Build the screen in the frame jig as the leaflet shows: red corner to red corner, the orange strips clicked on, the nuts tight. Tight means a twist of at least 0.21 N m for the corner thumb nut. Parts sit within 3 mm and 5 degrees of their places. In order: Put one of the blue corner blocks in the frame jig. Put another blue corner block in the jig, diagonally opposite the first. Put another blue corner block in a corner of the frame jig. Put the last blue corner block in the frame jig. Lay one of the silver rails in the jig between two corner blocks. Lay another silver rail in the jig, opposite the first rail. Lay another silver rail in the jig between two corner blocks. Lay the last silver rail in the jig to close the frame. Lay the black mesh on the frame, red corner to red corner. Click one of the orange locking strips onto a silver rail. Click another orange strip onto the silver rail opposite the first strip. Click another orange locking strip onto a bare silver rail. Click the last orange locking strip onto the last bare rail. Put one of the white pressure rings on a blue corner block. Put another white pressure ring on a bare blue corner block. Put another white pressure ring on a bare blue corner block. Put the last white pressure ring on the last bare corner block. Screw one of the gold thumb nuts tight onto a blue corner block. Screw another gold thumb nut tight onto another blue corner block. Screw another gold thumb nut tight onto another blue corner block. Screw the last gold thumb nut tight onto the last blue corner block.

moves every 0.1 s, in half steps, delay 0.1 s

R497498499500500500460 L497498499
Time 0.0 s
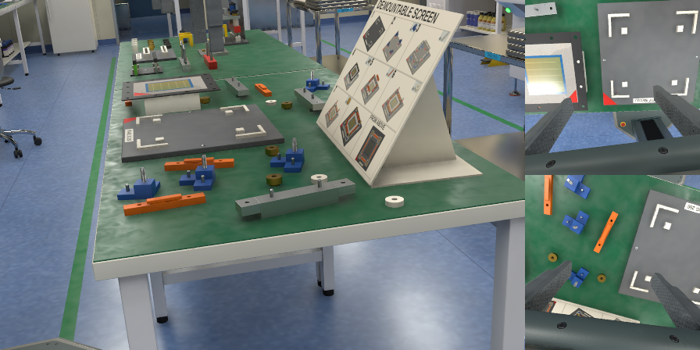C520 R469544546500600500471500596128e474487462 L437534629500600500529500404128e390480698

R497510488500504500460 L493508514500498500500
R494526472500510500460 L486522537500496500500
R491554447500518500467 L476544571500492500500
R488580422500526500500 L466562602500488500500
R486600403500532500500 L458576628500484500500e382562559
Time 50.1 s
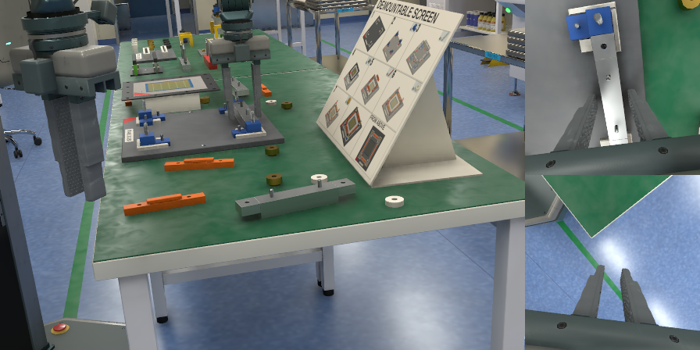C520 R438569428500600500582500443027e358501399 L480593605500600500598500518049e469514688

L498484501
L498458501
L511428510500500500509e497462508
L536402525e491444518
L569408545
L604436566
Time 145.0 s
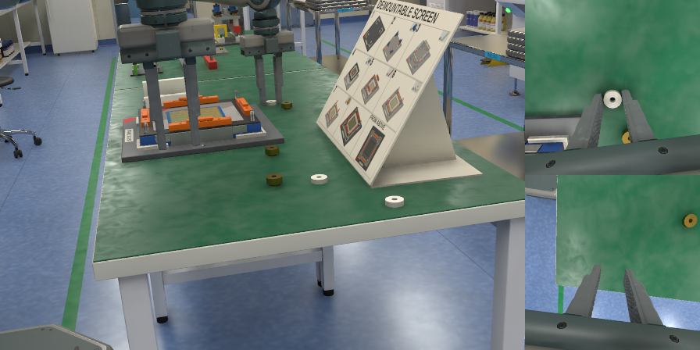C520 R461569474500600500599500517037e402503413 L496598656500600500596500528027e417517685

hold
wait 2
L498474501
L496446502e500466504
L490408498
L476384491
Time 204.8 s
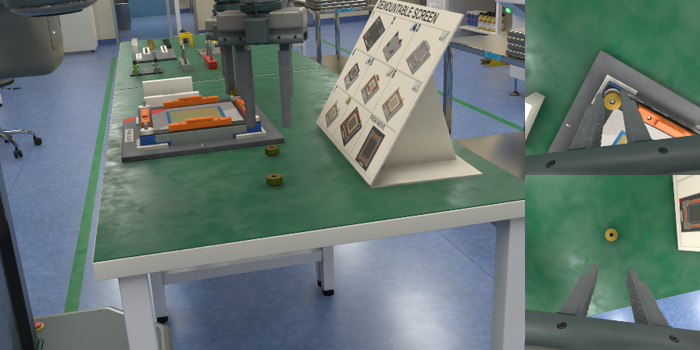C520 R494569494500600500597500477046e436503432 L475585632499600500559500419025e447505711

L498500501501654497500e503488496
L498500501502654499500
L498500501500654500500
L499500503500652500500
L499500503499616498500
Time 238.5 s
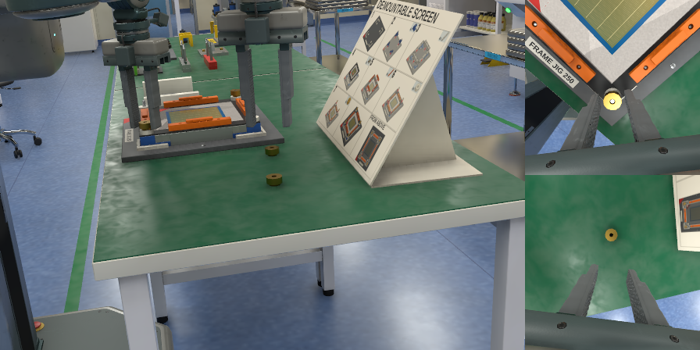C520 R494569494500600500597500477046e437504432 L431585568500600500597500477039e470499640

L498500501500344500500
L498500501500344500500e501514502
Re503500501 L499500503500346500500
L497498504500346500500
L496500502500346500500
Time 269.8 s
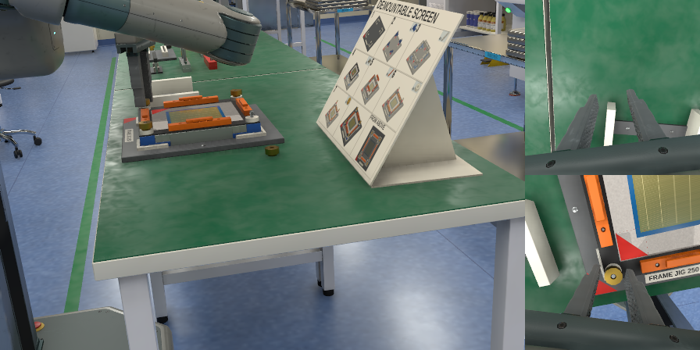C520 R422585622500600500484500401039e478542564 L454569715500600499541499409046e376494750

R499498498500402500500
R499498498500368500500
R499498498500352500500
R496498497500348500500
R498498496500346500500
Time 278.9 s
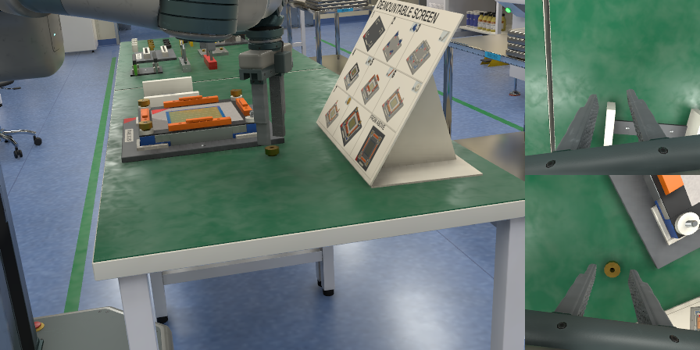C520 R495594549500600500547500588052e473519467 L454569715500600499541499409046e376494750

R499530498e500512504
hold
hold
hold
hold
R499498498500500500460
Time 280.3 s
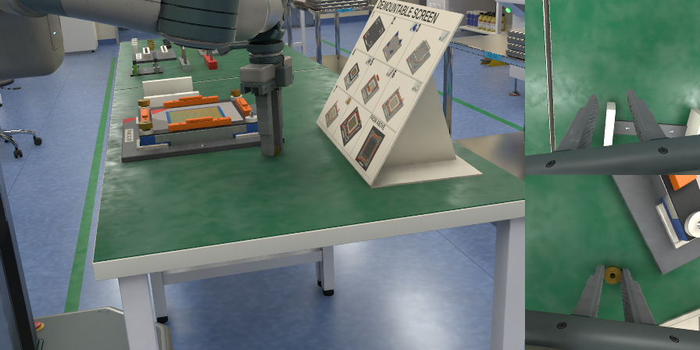C520 R495598549500600500547500588026e473520467 L454569715500600499541499409046e376494750

R497438499500498500500
R497394508500486500500
R493372519500468500500
R489392543500434500500
R484430565500402500500e538462557
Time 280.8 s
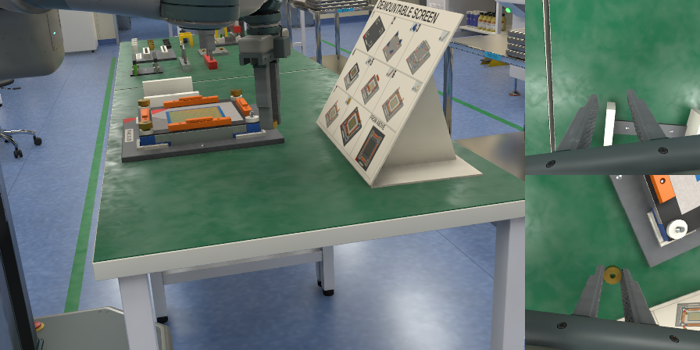C520 R495582550500600500538500592026e474514467 L454569715500600500541499409046e376494750

R482468579498378501500e544482576
R481486588500366500500e544488585
R480494591500362500500 Le506502499
R480498589500362500500
R480500584500368500500
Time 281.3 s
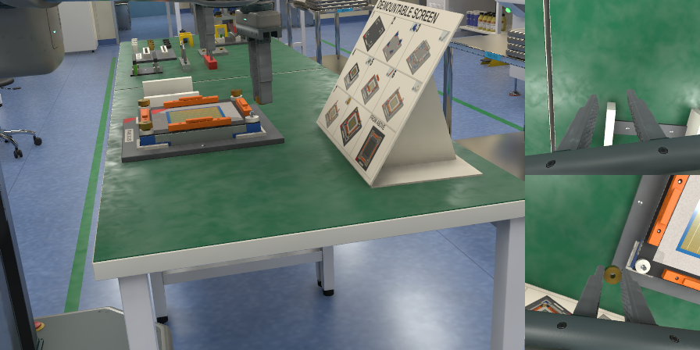C520 R491576569500600499448500585026e484509484 L454569715500600500541499409046e376494750

R481500577502378499500
R486508560502406499500
R488516541502434499500
R494516520502464499500
R495510509500482500500
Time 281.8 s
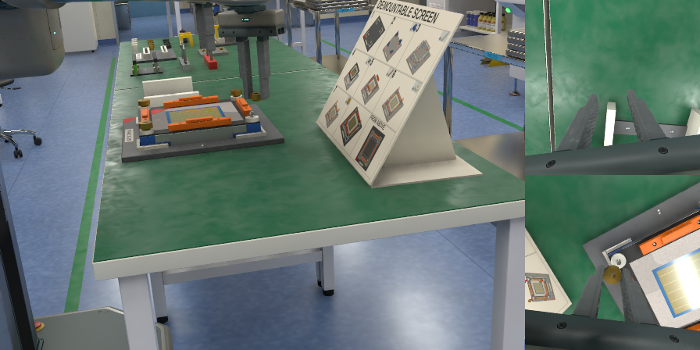C520 R488578580500600500408500538026e488510495 L454569715500600499541499409046e376494750

hold
hold
hold
hold
R493498490
R486500484
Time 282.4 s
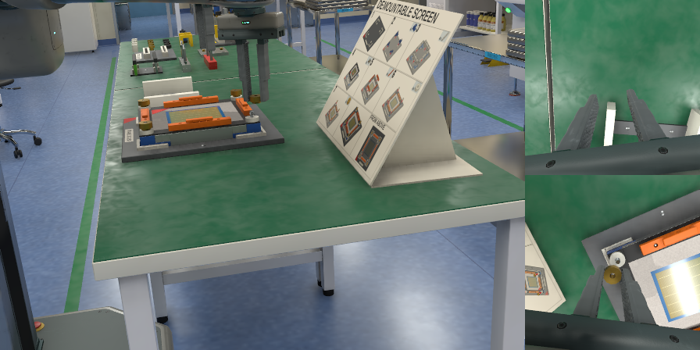C520 R488579581500600500406500535026e488511496 L454569715500600499541499409046e376494750

R482502480
R483506482e496500486
R487508486
R492510493
R496512495
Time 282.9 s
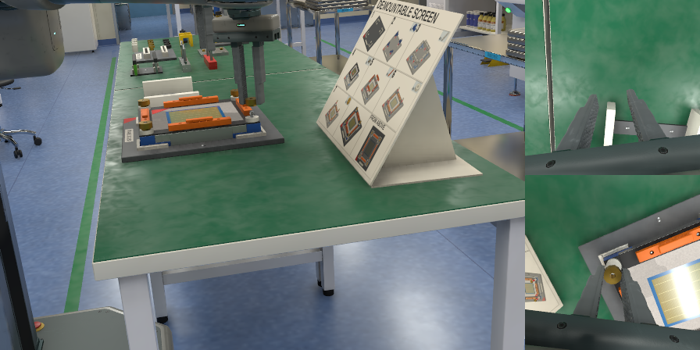C520 R486580578500600500407500536026e487511493 L454569715500600499541499409046e376495750

R498514496
R499516498
R499516498
R497516499
R499516498
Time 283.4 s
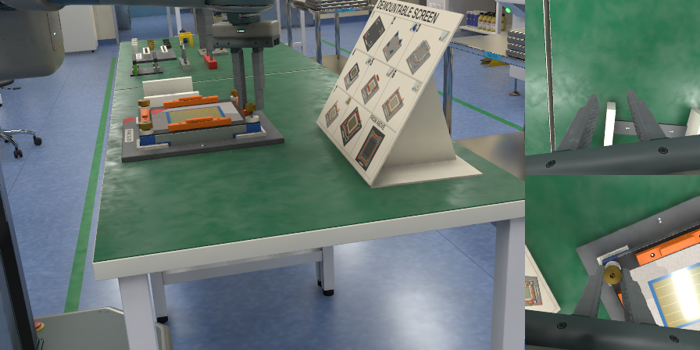C520 R486583578500600500407500536026e487513493 L454569715500600499541499409046e376495750

R499510498
hold
hold
R499500498502546499500
R499500498500594500500
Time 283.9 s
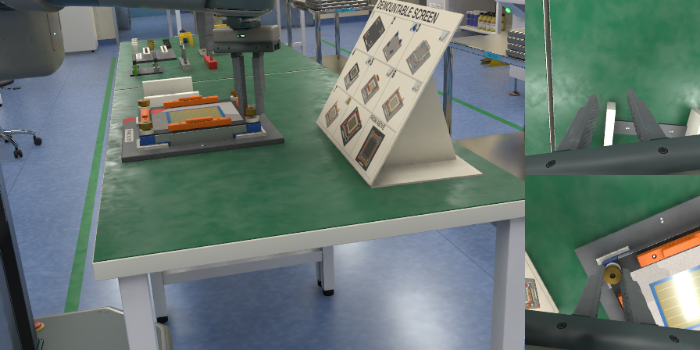C520 R486584578500600500407500536026e487514493 L454569715500600499541499409046e376495750

R498500496500632500500
R498500496500646500500
R496500497500652500500e499512503
R496500497500654500500
R497500499500654500500
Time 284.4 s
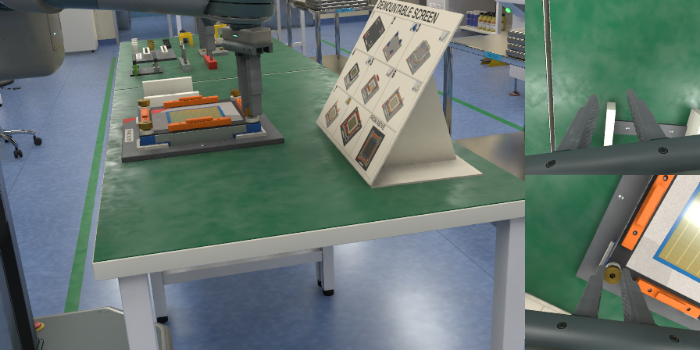C520 R486584578500600500471500596025e486516493 L454569715500600499541499409046e376495750

R497500499500654500500
R497500499500654500500
R497500499502654499500
R497500499502654499500
R499500498500654500500e498514501
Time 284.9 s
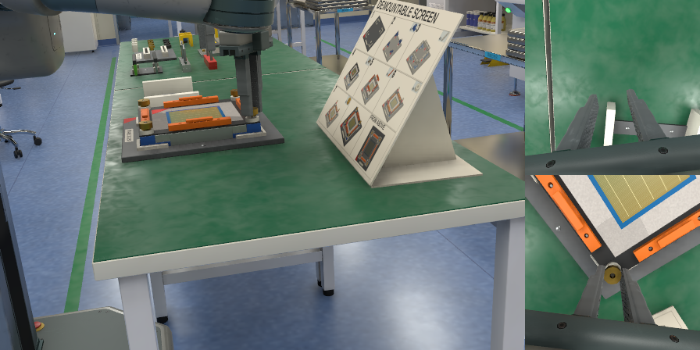C520 R486585578500600500569500572025e486520493 L454569715500600499541499409046e376495750

R499500498500654500500
R500500500500654500500
R500500500502654499500
R500500500502654499500
R500500500500654500500
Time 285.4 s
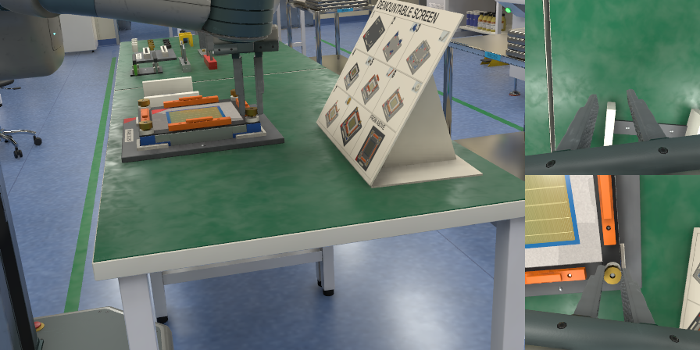C520 R485585578500600500599500485025e485522493 L454569715500600499541499409046e376495750

R500500500500652500500e498516505
R500500500500652500500
R499500498499654498500
R499500498499654498500
R501500497499654498500
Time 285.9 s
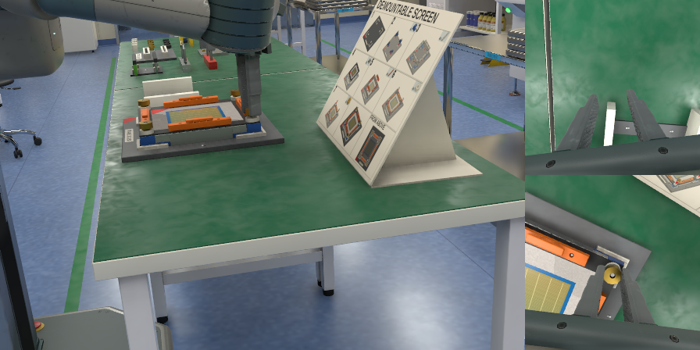C520 R485585578500600500525500403025e485527493 L454569715500600499541499409046e376495750

R501500497500654500500
R501498497500654500500
R501498497500652500500e496520506
R501498497499616498500
R500498496499570498500
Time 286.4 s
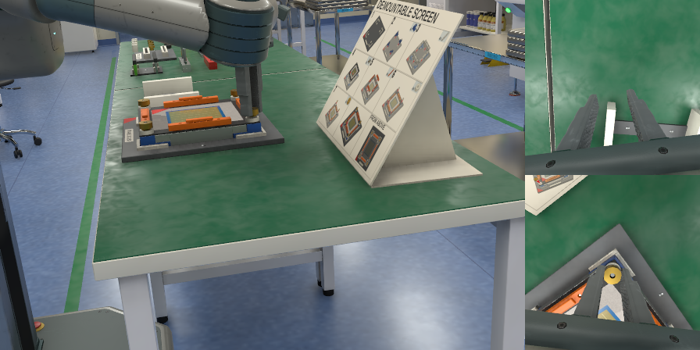C520 R485585578500600500428500430025e484532494 L454569715500600499541499409046e376495750

hold
hold
R499498498
hold
hold
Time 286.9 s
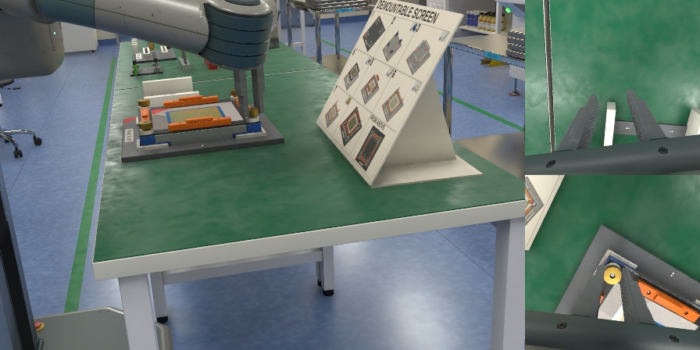C520 R485585578500600500415500447025e484532494 L454569715500600499541499409046e376495750

R499498498500500500514
hold
hold
hold
R498500496500482500500
R498500496500438500500
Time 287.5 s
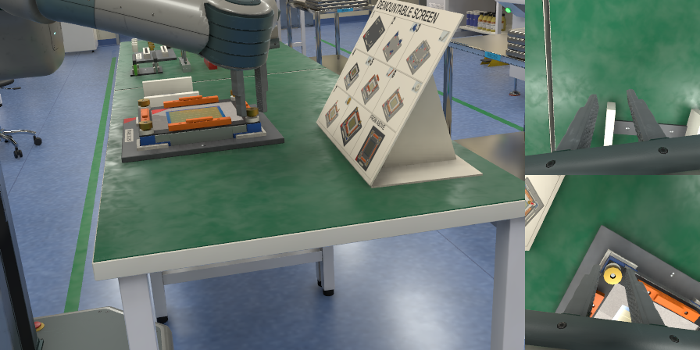C520 R486585578500600500415500447039e484532494 L454569715500600499541499409046e376495750

R498500496500396500500
R499498498502366499500
R499498498502354499500
R499498498500348500500e505476497
R497498499500348500500
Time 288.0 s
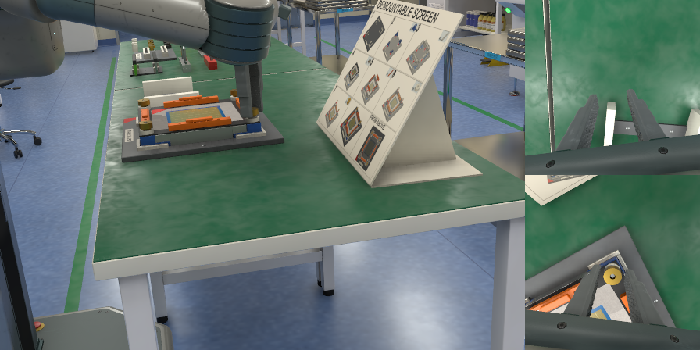C520 R486585578500600500475500403039e484529493 L454569715500600499541499409046e376495750

R497498499500346500500
R497498499500348500500
R499498498500348500500
R498498496500348500500
R499498498500346500500e505474496
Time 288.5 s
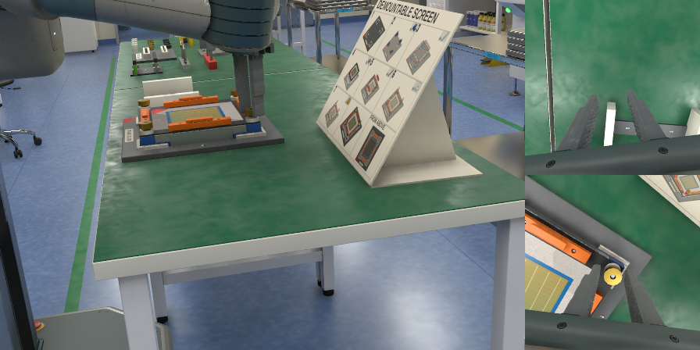C520 R486585578500600500564500423039e485525493 L454569715500600499541499409046e376495750

R497498499500346500500
R497498499500346500500
R497498499501348502500
R499498498501348502500
R498500496500348500500
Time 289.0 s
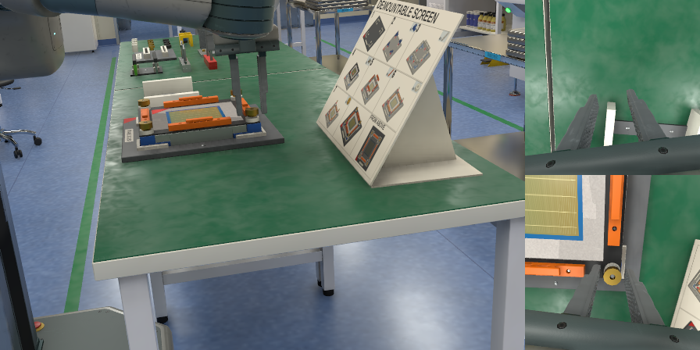C520 R485585578500600500598500519039e486521493 L454569715500600499541499409046e376495750

R498498496500348500500
R499498498500348500500
R499498498500348500500
R499498498500346500500e503482501
R498498496500346500500
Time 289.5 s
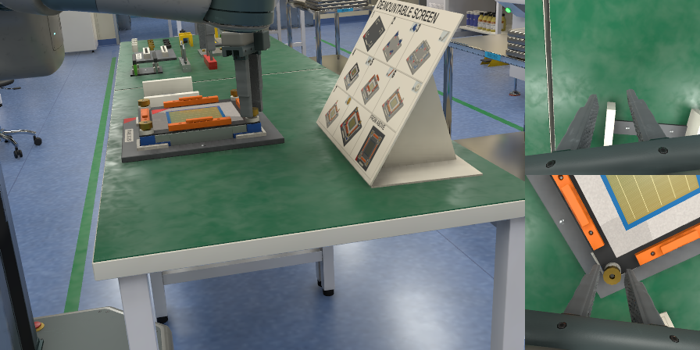C520 R486585578500600500522500598039e486518493 L454569715500600499541499409046e376495750

R498498496500348500500
R497498499500348500500
R497498499500348500500
R499498498500346500500
R499500498500364500500
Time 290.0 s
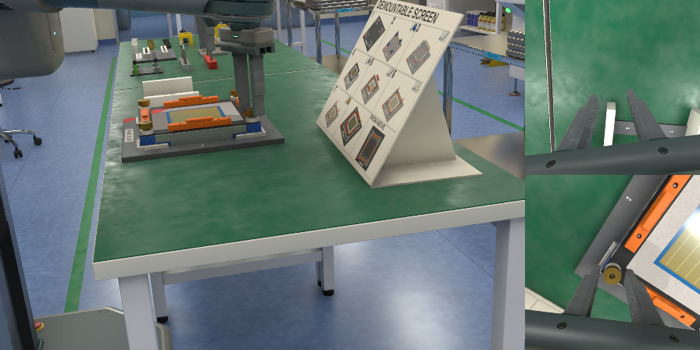C520 R486585578500600500426500567039e487515493 L454569715500600499541499409046e376495750

R499500498500408500500e502488499
R499498498500452500461
hold
hold
hold
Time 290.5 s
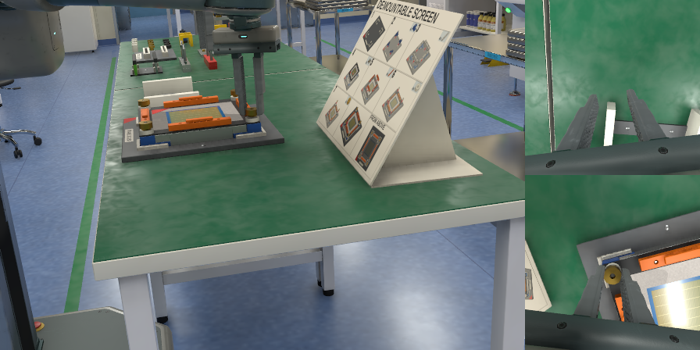C520 R486585578500600500402500522025e487513493 L454569715500600499541499409046e376495750

R499498498500518500500
R499498498500562500500
R499498498500606500500
R498498496500634500500
R496498497500646500500
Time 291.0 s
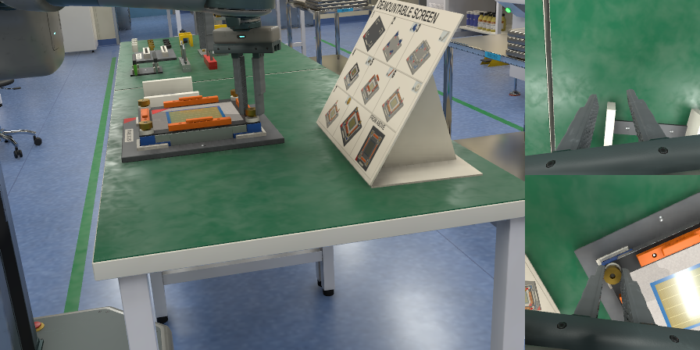C520 R486585578500600500416500554025e487515493 L454569715500600499541499409046e376495750

R497498499500650500500
R497498499500652500500
R497498499500654500500e499512498
R497498499500654500500
R499498498500654500500
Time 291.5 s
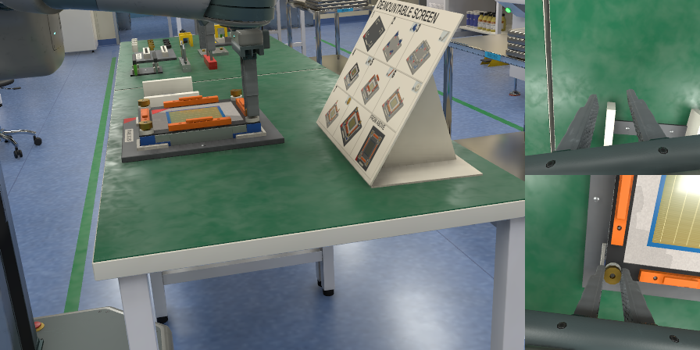C520 R486585578500600500505500600025e486517493 L454569715500600499541499409046e376495750

R499498498500652500500
R499498498500652500500
R499498498500652500500
R499498498500654500500
R499498498500654500500e498512501
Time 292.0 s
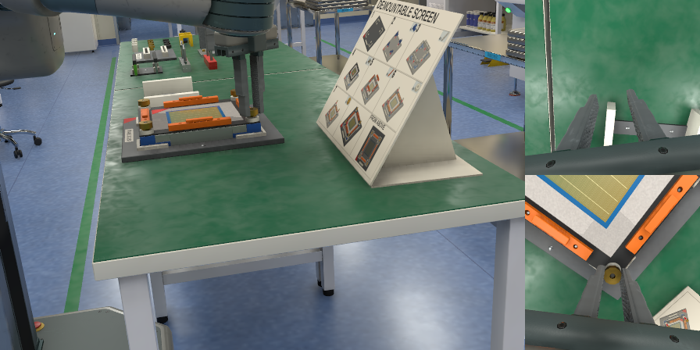C520 R486585578500600500584500554025e486520493 L454569715500600499541499409046e376495750

R499498498500654500500
R499498498500652500500
R499498498499652498500
R499498498499652498500
R499498498501654497500
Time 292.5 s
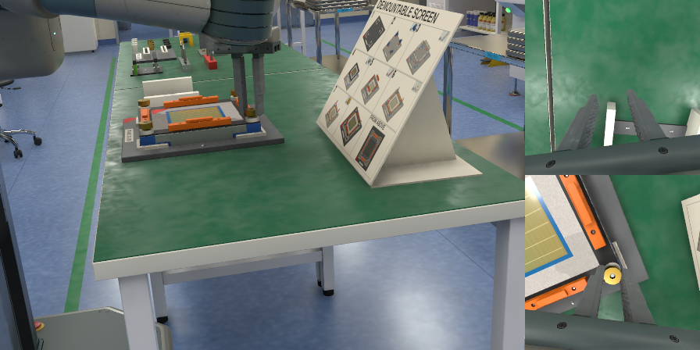C520 R485585578500600500583500445025e485524493 L454569715500600499541499409046e376495750

R499498498502654499500
R499498498500654500500
R499498498500652500500e497518504
R499498498500652500500
R499498498500652500500
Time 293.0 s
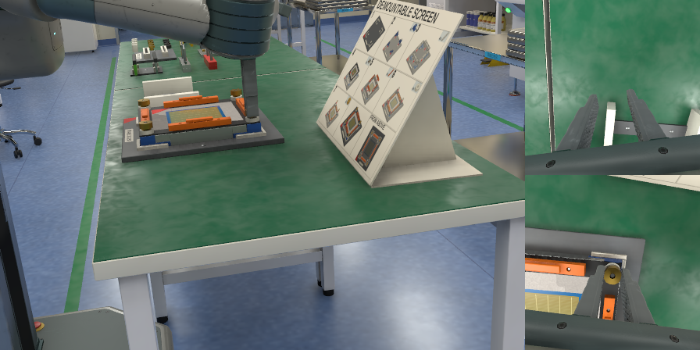C520 R485585578500600500492500400025e484529494 L454569715500600499541499409046e376495750

R499498498500654500500
R499498498500636500500
R499498498500592500500
R499498498500548500500
hold
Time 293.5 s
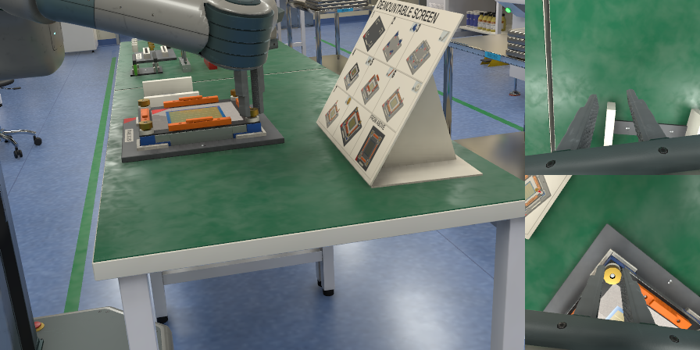C520 R486585578500600500418500443025e484532494 L454569715500600499541499409046e376495750

hold
hold
R499498498500500500514
hold
hold
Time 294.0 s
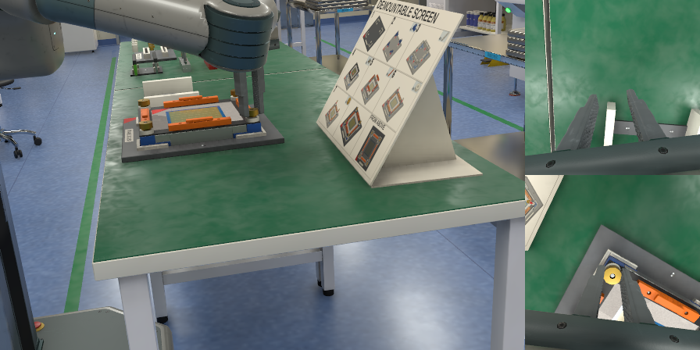C520 R486585578500600500415500447039e484532494 L454569715500600499541499409046e376495750

hold
R498500496502498499500
R498500496502462499500
R498498496500416500500
R499498498499376498500e506474499
R497498499499356498500
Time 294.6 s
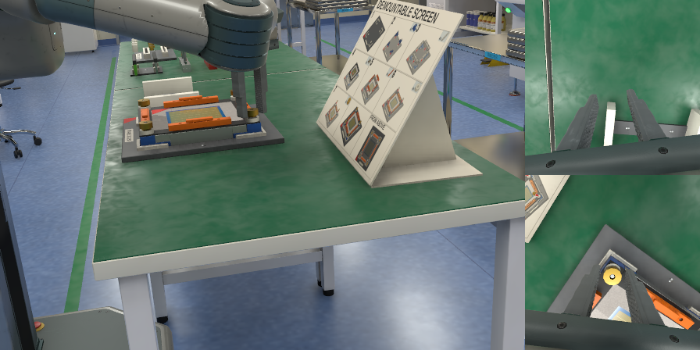C520 R486585578500600500431500427039e484531494 L454569715500600499541499409046e376495750

R497498499500348500500
R497498499500346500500
R498498496500346500500
R498498496500346500500
R499498498500344500500
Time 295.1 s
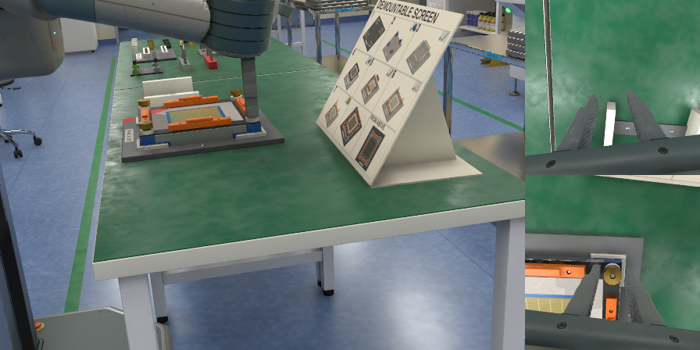C520 R486585578500600500518500402039e485527494 L454569715500600499541499409046e376494750

R497498499500344500500
R499500498500344500500
R499498498501346502500e504480498
R499498498501346502500
R498498496500346500500
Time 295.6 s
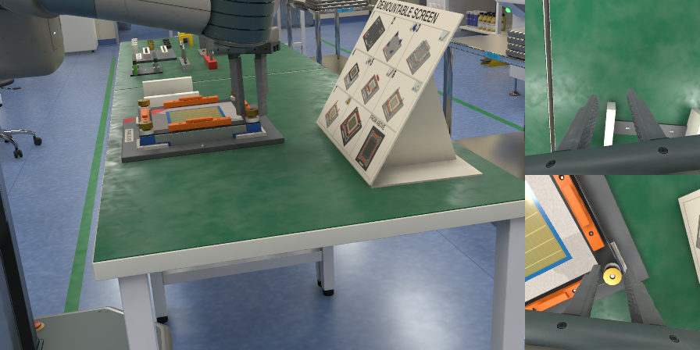C520 R486585578500600500598500479039e486522493 L454569715500600499541499409046e376495750

R497498499500346500500
R497498499500346500500
R497498499500346500500e504482503
R499498498500344500500
R499498498500344500500
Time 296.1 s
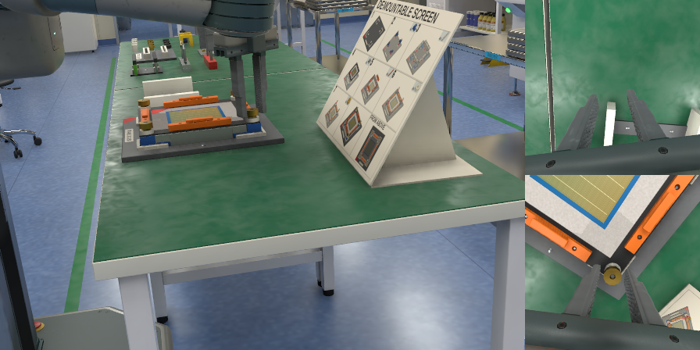C520 R485585578500600500565500576039e486519493 L454569715500600499541499409046e376495750

R498498496500344500500
R498498496500346500500
R498498496500350500500e502484499
R499500498500384500500
R499498498500430500461
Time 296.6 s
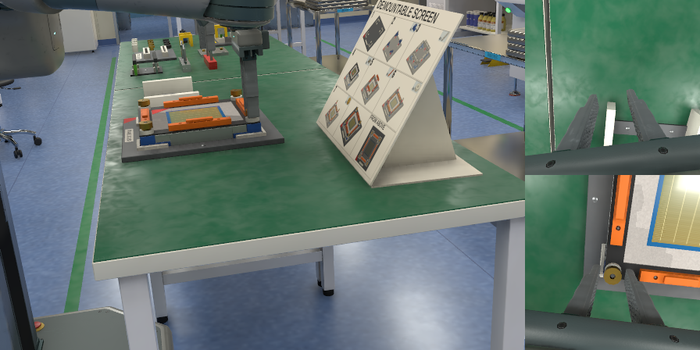C520 R486585578500600500466500594039e486516493 L454569715500600499541499409046e376495750

hold
hold
hold
R499498498500502500500
R499498498500538500500
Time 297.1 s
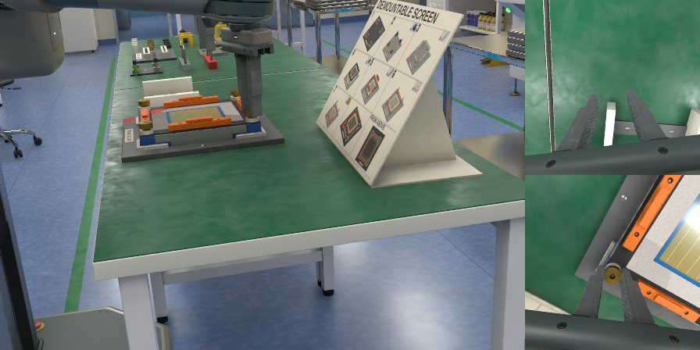C520 R486585578500600500447500585025e486515493 L454569715500600499541499409046e376495750

R499498498500586500500
R497498499500624500500
R497498499500644500500e500512504
R497498499500650500500
R497498499500654500500
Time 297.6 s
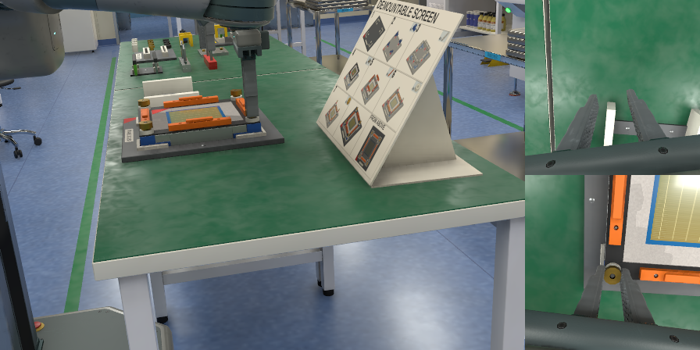C520 R486585578500600500510500599025e486518493 L454569715500600499541499409046e376495750

R497498499500654500500
R497498499500656500500
R499498498502656499500
R499498498502656499500e497514499
R499498498502654499500
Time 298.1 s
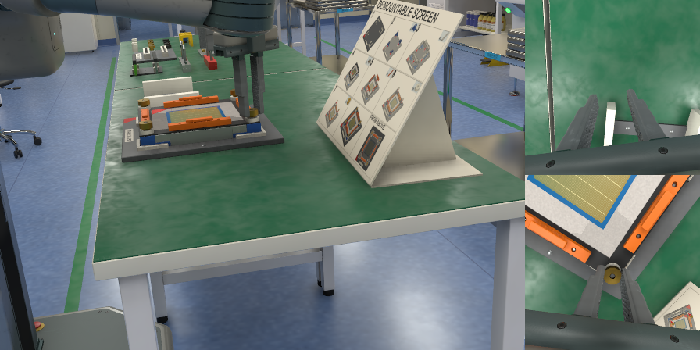C520 R486585578500600500592500539025e486521493 L454569715500600499541499409046e376495750

R499498498502654499500
R499498498500654500500
R499498498502654499500
R499498498502656499500
R499498498502656499500e496516502
